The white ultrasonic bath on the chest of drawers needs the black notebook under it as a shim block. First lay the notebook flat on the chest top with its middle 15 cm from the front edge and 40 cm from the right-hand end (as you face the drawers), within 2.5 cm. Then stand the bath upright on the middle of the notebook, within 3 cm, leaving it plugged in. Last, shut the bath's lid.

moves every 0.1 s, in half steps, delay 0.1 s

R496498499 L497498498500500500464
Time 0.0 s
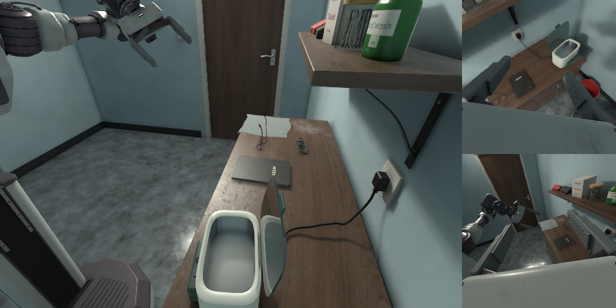C532 R438474330547507588588496453104e389521240 L464518402567550445426539445104e395503493

L504506498499498502500
L515520496498492503500
R498500499 L531538495495486504500
L542552493494482505500
L553568493493478507500
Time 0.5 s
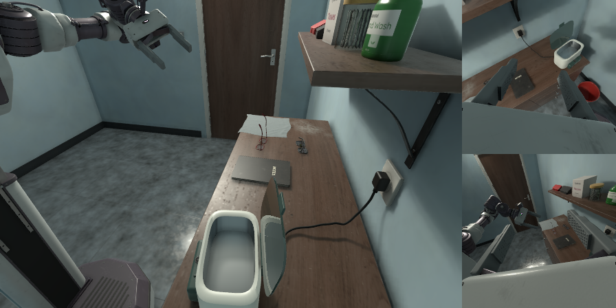C532 R438474330547507588588496453104e389521241 L470525401570550449430535438069e399507491

L562580495491474509500
L567588498489470509500
L569590502489468509500
L569590506489468509500
L568590511489470509500
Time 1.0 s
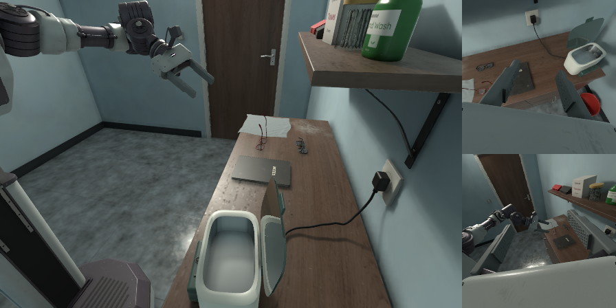C532 R438474330547507588588496453104e389521240 L487546401577552463445524420068e409519484

L568594518489468509500
R496498499 L567592523489468509500
L566592524489468509500
L564592527490468510500e520546468
L563590532489468509500e517546465
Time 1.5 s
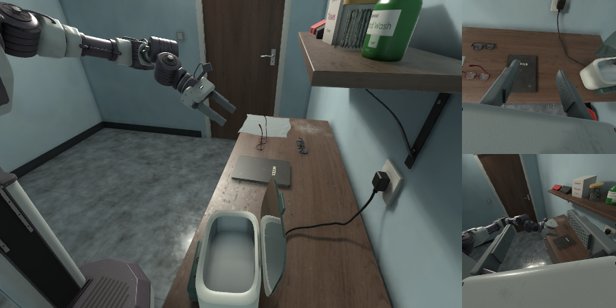C532 R438474330547507588588496453104e389520240 L504571407579557479467511406068e414533477

L562586536489470509500
L555584536490472508500
L548572536493476507500
L535554530494480505500
L528536522495486504500
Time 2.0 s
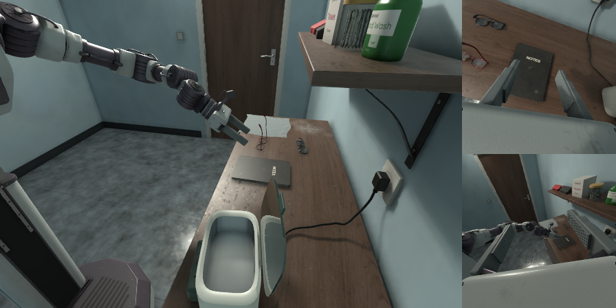C532 R438474330547507588588496453104e389520240 L518590415578562492488502401068e417542469

L515522513496490502500
L505506506
hold
hold
hold
L498498499
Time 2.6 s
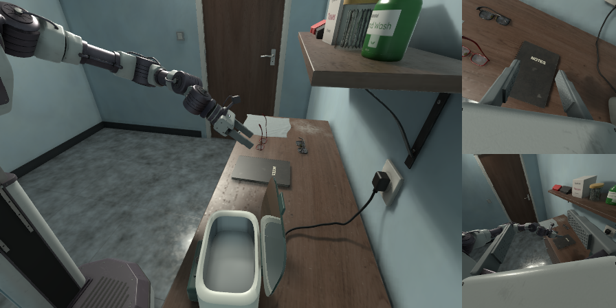C532 R438474330547507588588496453104e389520240 L520593417578562494492500400068e417543468

hold
hold
L496496499
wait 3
L506512499
L516532499
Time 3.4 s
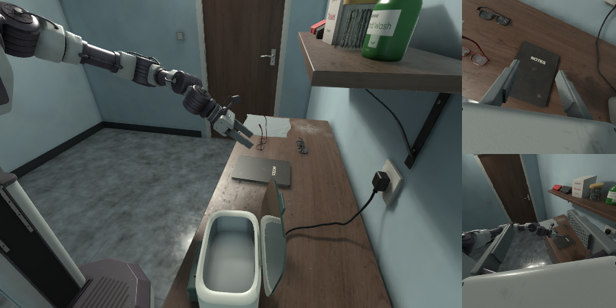C532 R438474330547507588588496453104e389520240 L520594417578562494492500400068e418543467

L528558498
L536574498
L537580499
L533574498
L522560500
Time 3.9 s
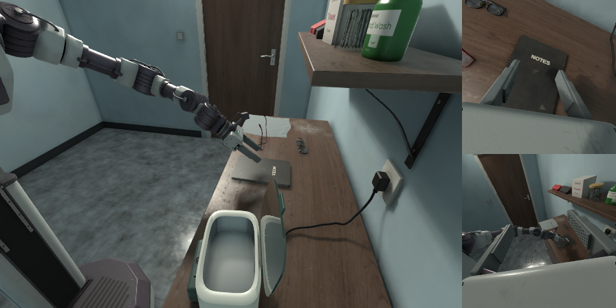C532 R438474330547507588588496453104e389520240 L529612417578563494492500400068e421551457

L510542500
L502536501
L498532499
L496526495
L495518487
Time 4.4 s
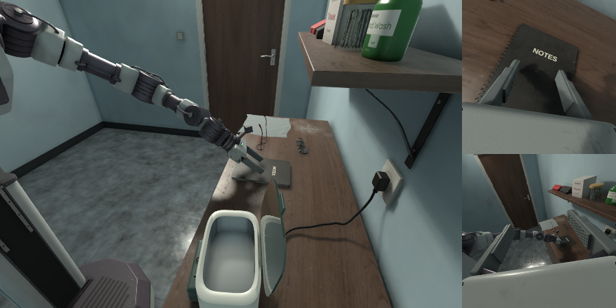C532 R438474330547507588588496453104e389520240 L531621417578562494492500400068e422555452

L490510469
L485510448
L483510434
L483510430
L482510429
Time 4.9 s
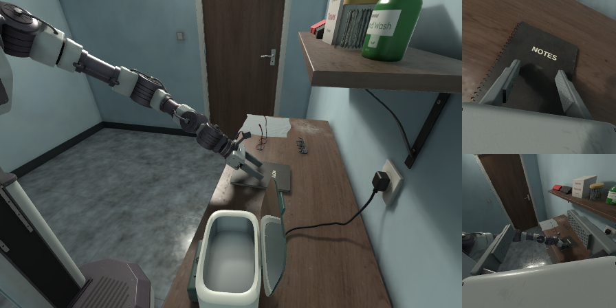C532 R438474330547507588588496453104e389521240 L529621406579561495493500400067e423557447

L480510430
L479510429
L482510429
L482510429
L480510430
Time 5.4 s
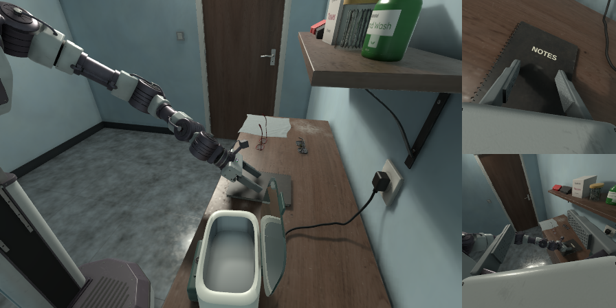C532 R438474330547507588588496453104e389521240 L526621390579561495493500400067e424560439

L481510440
L484510453
L489510470
hold
hold
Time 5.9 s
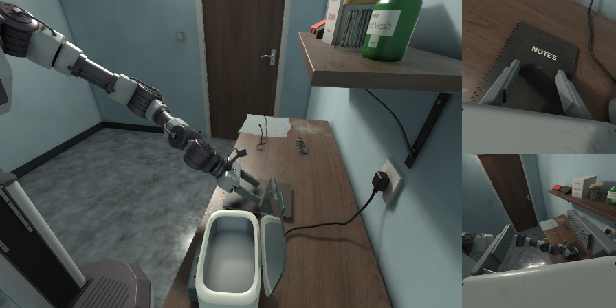C532 R438474329547507588588496453104e389521240 L524621381579561495493500400067e425561434

hold
L493494495
L491476496500504503490
L483448493500502503484
L471426489500502500500
L453418477500504500500
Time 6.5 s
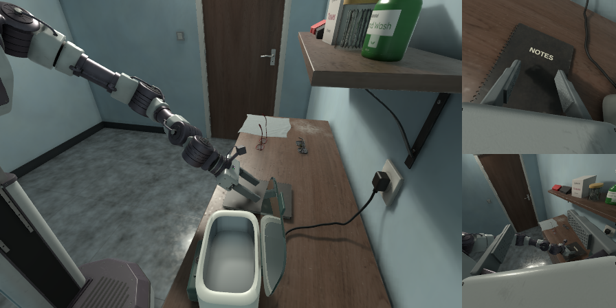C532 R439474329547507588588496453104e389520240 L522615379578562494492500400058e425559438

L439420469500506500500
L433424460500506503500
L433430453500506503500e490522486
L441434437500508503500e493530461
L449444423500512503500e496532439
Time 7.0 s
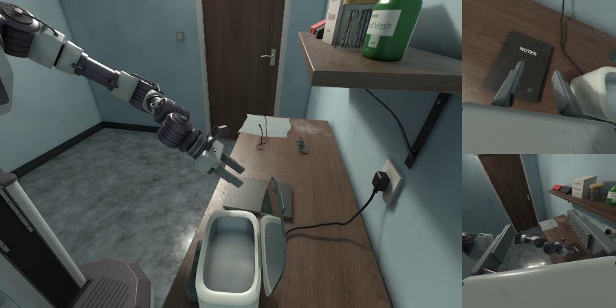C532 R438474329547507588588496453104e389521240 L507597370577563490487500401052e423562439

L462454408500514503500e503524422
L469470401500514503500e509516414
L480480403500512503500
L487484410500512503500
L492488431500510503500
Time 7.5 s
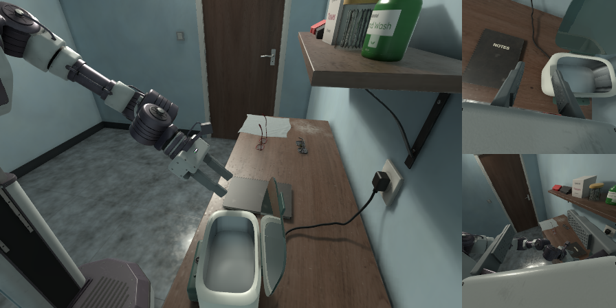C532 R438474329547507588588496453104e389520240 L499588347574565482476500403052e425565420

L492492455
L495494479500504500500
L497496493498502499500
hold
hold
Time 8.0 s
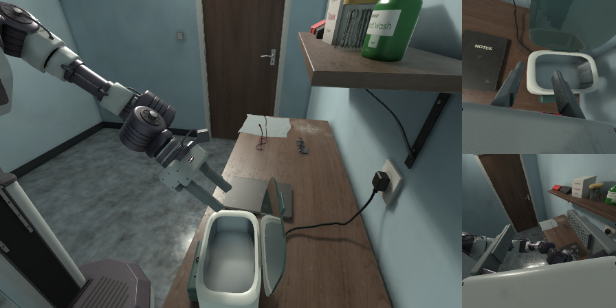C532 R438474329547507588588496453104e389520240 L499587338573566479472500404052e427564416

hold
L496498502
L496500502
L503508502500494500500
L511520505499486502500
L520534507500478503500
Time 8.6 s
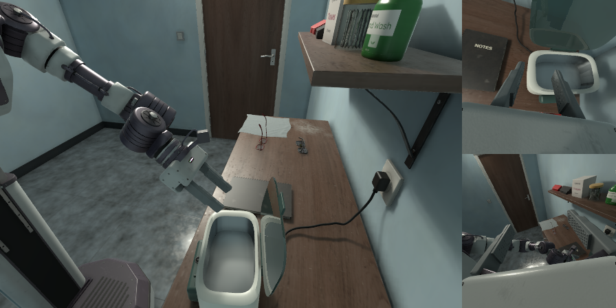C532 R438474329547507588588496453104e389520240 L499588338573566481474500403052e428563415

L524546507500474503500
L523550506502478501500
L520546507500484500500
L515540506
L511538505500496500500
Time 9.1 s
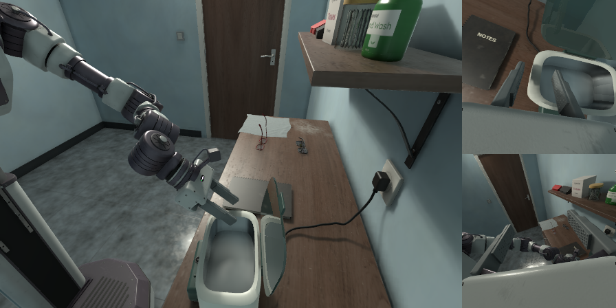C532 R438474329547507588588496453104e389520240 L505600339574567494492500400052e431559411

L509534504
L509530501
L504516501
hold
hold
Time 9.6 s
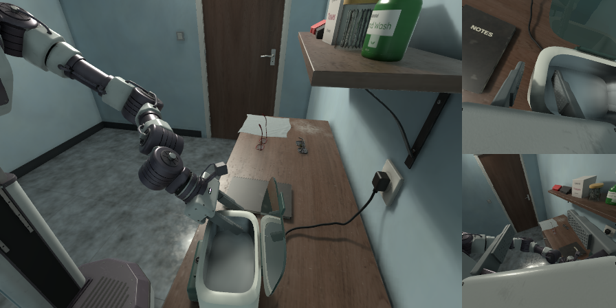C532 R438474329547507588588496453104e389520240 L508607340574567495493501400052e432558410

L496498502498500499460
L498498503500500500460
L499498502500500500460
L499498502500500500460
L497498500500500500466
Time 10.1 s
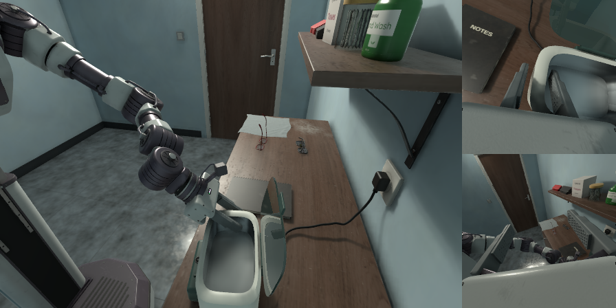C532 R438474329547507588588496453104e389520240 L508607340574567495493500400030e432558410

L498498503
hold
hold
L496498502498502499500
L494494501495502504500
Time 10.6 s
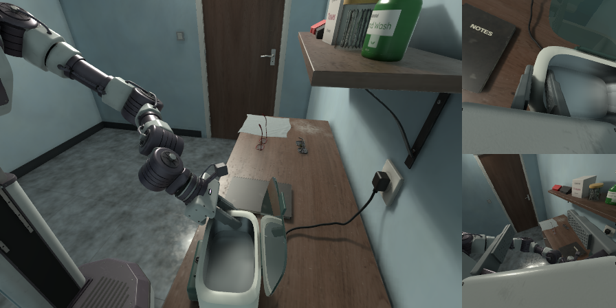C532 R438474329547507588588496453104e389520240 L508607339574567496494500400023e432558410

L494488498490504508500
L492480497486504512500
L491470496484504513500
L487456498486502510500
L482448502e485518497
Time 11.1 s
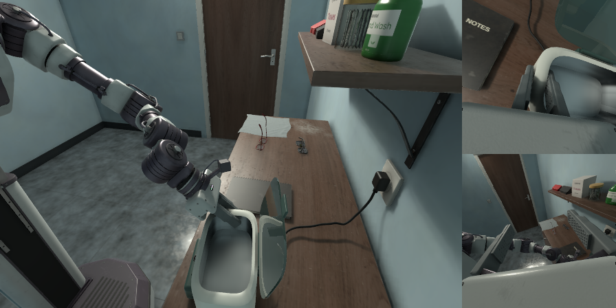C532 R438474329547507588588496453104e389520240 L507605339568572490492493401021e429561410

L480448501
L479452502493498500500
L487464501
hold
L499492502494498498500
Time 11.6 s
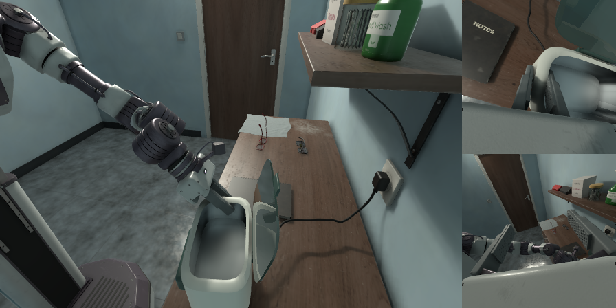C532 R438474329547507588588496453104e389520240 L503596339567573489493492401021e426564408

hold
hold
hold
hold
L496492499
L494492501
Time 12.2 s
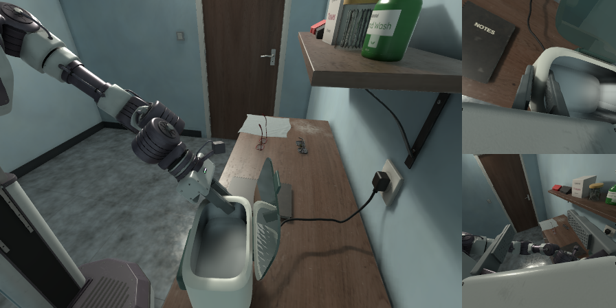C532 R438474329547507588588496453104e389520240 L503595339568573489493492401021e427564409

hold
L493492503
hold
hold
hold
L505494513
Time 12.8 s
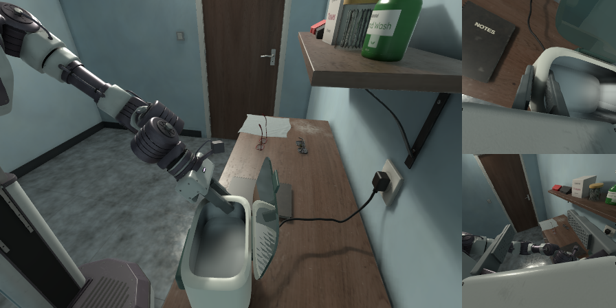C532 R438474329547507588588496453104e389520240 L503595339568573489493492401021e426564409

L514494529494496501500
L527494553494494501500
L532494566494492501500
L536494581496492502500
L536494588493490503500
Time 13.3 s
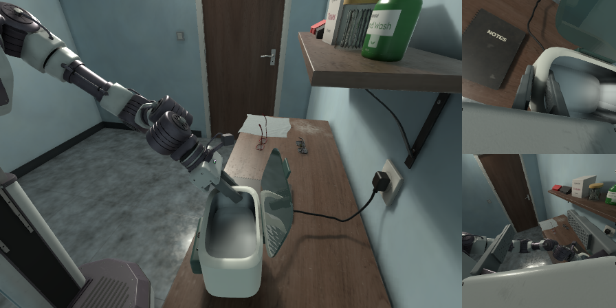C532 R438474329547507588588496453104e389520240 L510595352567574493498492400021e427564414

L531494592492490501500
L527494597493490500500
L526494596496492499500
L524494595496492499500e497494542
L524496595494492501500e497494539
